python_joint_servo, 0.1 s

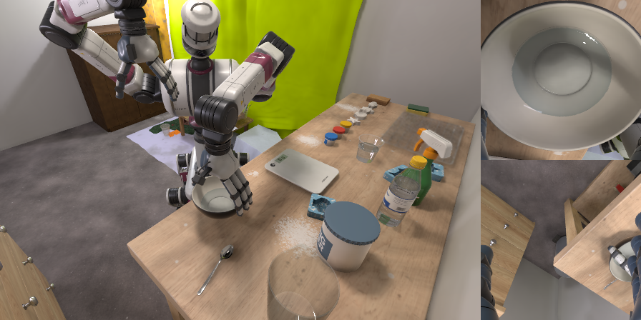R joints 168 27 74 88 -42 -103 -30, 511 -120 304, 0 0 -100, 0 100 0, 126, tips 0 -75 145, 23 74 147, 0 74 147, -23 74 147. L joints 152 2 38 63 -30 -76 89, 701 76 95, -1 0 -100, -56 -83 1, 126, tips 0 85 139, 23 -74 146, 0 -79 144, -23 -76 145. Torso joints 91. Camera 1181 98 554, -81 5 -59, 5 100 1
right.servo_j([2.930, 0.475, 1.298, 1.538, -0.737, -1.803, -0.526])
right.gripper.move(0.126)
right.move_thumb(0.000, -0.075, 0.145)
right.move_index(0.023, 0.074, 0.147)
right.move_middle(0.000, 0.074, 0.147)
right.move_ring(-0.023, 0.074, 0.147)
left.servo_j([2.651, 0.034, 0.657, 1.102, -0.528, -1.319, 1.556])
left.gripper.move(0.126)
left.move_thumb(0.000, 0.085, 0.139)
left.move_index(0.023, -0.074, 0.146)
left.move_middle(0.000, -0.079, 0.144)
left.move_ring(-0.023, -0.076, 0.145)
torso.move(0.091)

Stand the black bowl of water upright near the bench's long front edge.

right.servo_j([2.928, 0.475, 1.297, 1.540, -0.737, -1.800, -0.526])
left.servo_j([2.580, -0.073, 0.688, 0.928, -0.513, -1.386, 1.571])
left.move_thumb(0.000, 0.057, 0.149)
left.move_index(0.023, -0.059, 0.150)
left.move_middle(0.000, -0.063, 0.149)
left.move_ring(-0.023, -0.059, 0.150)
